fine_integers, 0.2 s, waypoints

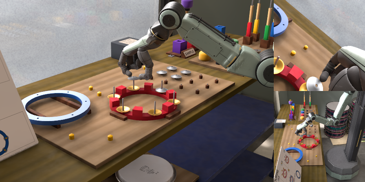R 629 209 844, 0 0 -100, 100 0 0, 18, tips 22 30 128, 23 80 131, 8 53 82, -13 50 72. Camera -97 1175 1320, 55 -74 -40, -80 -60 1
62913,20863,84403,-22187,-22233,18,1787,2249,2956,12798,2296,8015,13059,788,5291,8154,-1310,5025,7237

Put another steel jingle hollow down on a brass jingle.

62994,20895,81657,-22192,-22239,-3,1630,2238,3007,12756,2328,7735,12946,792,5296,8071,-1358,5023,7190
